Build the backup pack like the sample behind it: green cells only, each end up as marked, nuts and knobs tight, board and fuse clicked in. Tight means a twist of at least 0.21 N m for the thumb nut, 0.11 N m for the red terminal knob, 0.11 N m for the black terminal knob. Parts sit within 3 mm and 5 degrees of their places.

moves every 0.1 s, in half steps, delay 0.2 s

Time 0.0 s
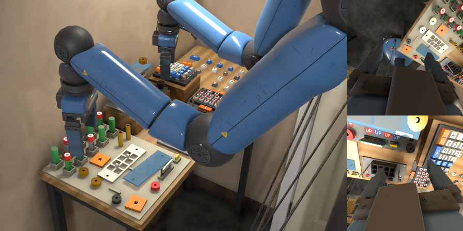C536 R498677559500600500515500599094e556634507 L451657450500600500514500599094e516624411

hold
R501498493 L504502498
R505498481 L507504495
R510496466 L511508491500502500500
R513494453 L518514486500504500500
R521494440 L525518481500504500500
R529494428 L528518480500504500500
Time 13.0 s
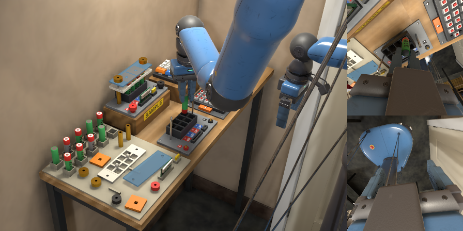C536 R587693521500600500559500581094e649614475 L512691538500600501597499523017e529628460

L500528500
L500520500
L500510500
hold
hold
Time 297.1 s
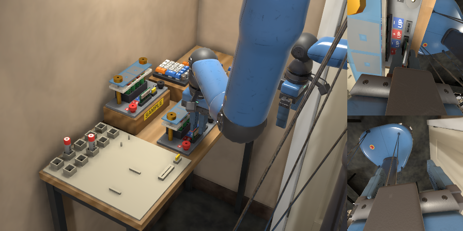C536 R587693521500600500559500581094e649614475 L520703519500600501585500447016e534635440

L456486431
L451498422
L454506427
L462510441498500501500
L477512463
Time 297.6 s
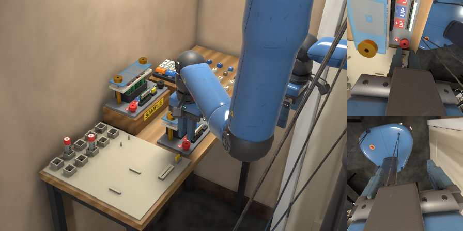C536 R587693521500600500559500581094e649614475 L509699501501600501585500447016e537636425

L489512481
hold
hold
L500500500
hold
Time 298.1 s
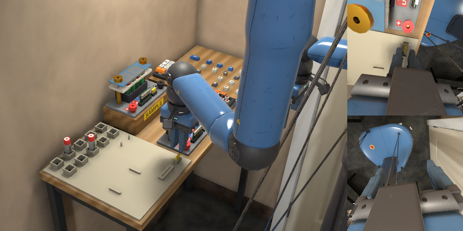C536 R587693521500600500559500581094e649614475 L505701495500600500585500447016e538636422

L500502500
L501508502
L503514501
L502520499
L502524499
L500526500
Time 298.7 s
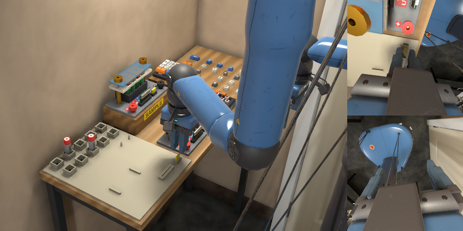C536 R587693521500600500559500581094e649614475 L506703495500600500585500447016e538636422

L500522500
L500518500
L500512500
hold
hold
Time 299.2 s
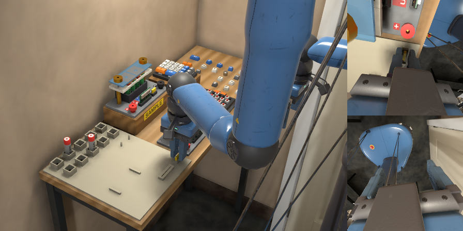C536 R587693521500600500559500581094e649614475 L506710495500600500585500447016e538636423

L500500500500500500484
hold
hold
hold
hold
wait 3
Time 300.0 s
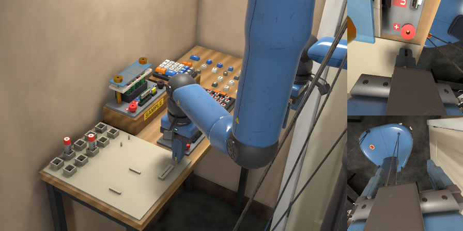C536 R587693521500600500559500581094e649614475 L506710495500600500585500447003e538636423

L500486500
L501472502
L506452510
L516438523
L528440546
L541452569
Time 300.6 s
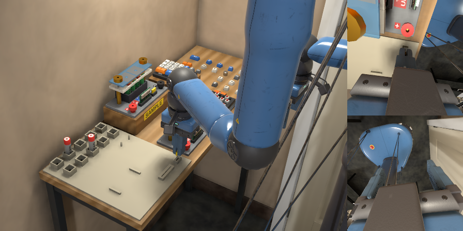C536 R587693521500600500559500581094e649614475 L507702497500600500585500447003e537636423

L546468582
L549482587
L552496588
L552508583
L540528567
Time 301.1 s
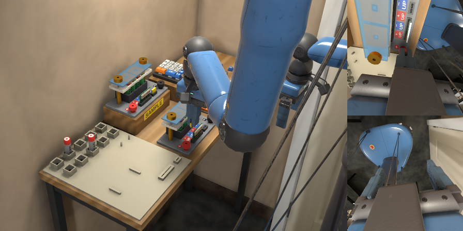C536 R587693521500600500559500581094e649614475 L517692515500600500585500447003e535635437

L527544544
L513544523
L504532507
L501516502
hold
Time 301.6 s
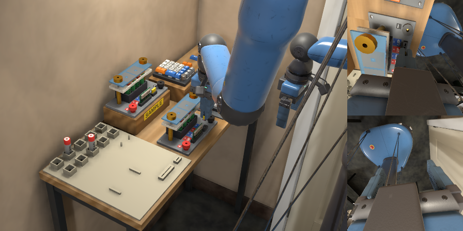C536 R587693521500600500559500581094e649614475 L527701531500600500585500447003e535632452

hold
hold
L500510500503500498500
L500518500507500496500
L500522500
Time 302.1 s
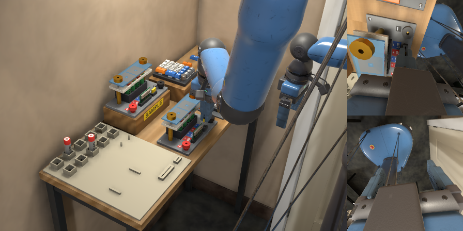C536 R587693521500600500559500581094e649614475 L527703531501600501585500447003e535632452

L500520500
L501518497
L501516497
L500520496
L499526494
